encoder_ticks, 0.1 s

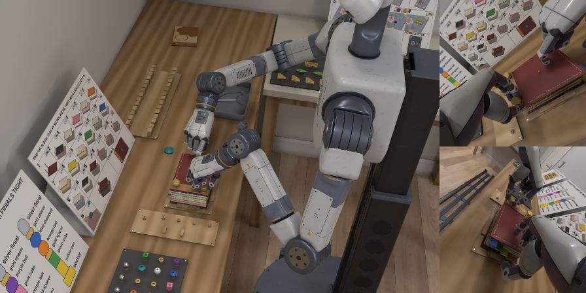R joints 37 36 -56 105 77 -58 -37, 449 -24 70, 1 18 -98, 9 98 18, 41, tips 15 8 117, 15 86 118, 6 43 74, -10 40 66, -21 39 60. L joints 4 17 -29 134 -3 -96 32, 417 124 89, 0 0 -100, -100 1 0, 12, tips 17 -31 124, 25 -57 125, 6 -58 125, -10 -41 57, -22 -41 52. Torso joints 735. Base. Camera 230 1342 1325, 9 -75 -66, -98 -17 6
2473,2456,1413,3247,2923,1393,1625,41,15,8,117,15,86,118,6,43,74,-10,40,66,-21,39,60,2089,2241,1715,3568,2012,952,2415,12,17,-31,124,25,-57,125,6,-58,125,-10,-41,57,-22,-41,52,735,0,0,2048

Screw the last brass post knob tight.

2472,2456,1413,3248,2922,1393,1626,41,15,9,118,15,86,118,6,43,74,-10,40,66,-21,39,60,2090,2242,1714,3569,2014,950,2413,0,15,-52,116,22,-45,121,6,-49,121,-10,-42,56,-21,-41,51,735,0,0,2048
